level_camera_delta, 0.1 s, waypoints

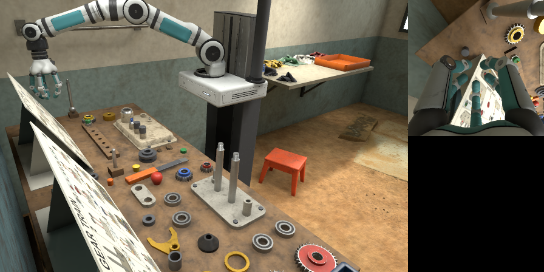R -640 429 1190, 9 99 -9, 64 -13 -75, 36, tips 0 -26 146, 25 -8 146, 16 20 147, -15 21 147, -25 -7 146. Base. Camera 572, 2 45 89, 100 -4 0

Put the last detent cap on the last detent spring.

R465573522498500500500t500500499i499500501m501499500r500500500l500500500 B500500500
